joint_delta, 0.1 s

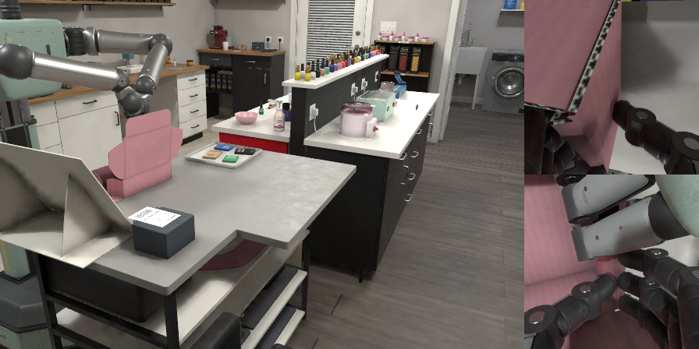R joints 90 11 -105 77 -50 5 73, 605 83 82, 13 39 -91, 5 92 40, 0, tips 0 -6 143, 23 14 145, 0 12 147, -23 11 147. L joints 90 39 -119 111 -34 -29 50, 567 105 36, 47 -26 -84, 21 96 -18, 3, tips 0 8 142, 23 -13 145, 0 -13 147, -23 -13 146. Torso joints 734. Base. Camera 1582 -1080 588, -41 84 -36, 90 44 1

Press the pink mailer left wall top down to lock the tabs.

R486493487485502494492501t500500500i500498501m500495499r500495498 L496499498495503502497497t500490496i500508497m500510496r500514493 T499 B500500500
